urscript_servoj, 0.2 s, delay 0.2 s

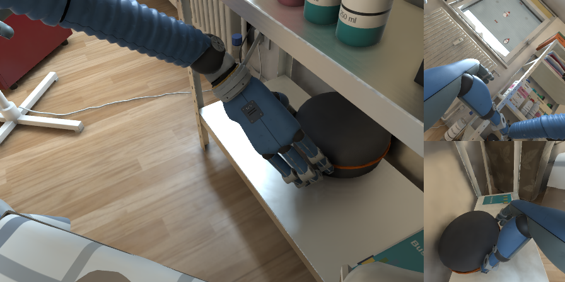R joints 46 8 -80 29 -130 40 -20, 583 -824 73, 44 -46 -77, -82 -55 -14, 146, tips 26 -11 198, 37 161 199, 7 161 200, -22 161 194. L joints 64 -3 23 59 -68 90 68, 588 -163 379, -7 -99 12, -91 1 -42, 154, tips 26 17 196, 37 -167 199, 7 -168 200, -22 -169 194. Torso joints 47. Camera 16 -829 676, 62 27 -73, 31 -95 -9
servoj([0.8078, 0.1320, -1.3970, 0.5116, -2.2739, 0.6905, -0.3468]) # right
rq_move(12) # right
set_thumb([0.026, -0.011, 0.198]) # right
set_index([0.037, 0.161, 0.199]) # right
set_middle([0.007, 0.161, 0.200]) # right
set_ring([-0.022, 0.161, 0.194]) # right
servoj([1.1215, -0.0509, 0.3971, 1.0289, -1.1852, 1.5629, 1.1875]) # left
rq_move(0) # left
set_thumb([0.026, 0.017, 0.196]) # left
set_index([0.037, -0.167, 0.199]) # left
set_middle([0.007, -0.168, 0.200]) # left
set_ring([-0.022, -0.169, 0.194]) # left
set_torso([0.047])

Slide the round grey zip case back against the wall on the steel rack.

servoj([0.7994, 0.1809, -1.4147, 0.4249, -2.2834, 0.7163, -0.3144]) # right
rq_move(14) # right
set_thumb([0.028, -0.010, 0.198]) # right
set_index([0.037, 0.161, 0.200]) # right
set_ring([-0.022, 0.162, 0.194]) # right
servoj([1.1205, -0.0512, 0.3973, 1.0269, -1.1853, 1.5629, 1.1890]) # left
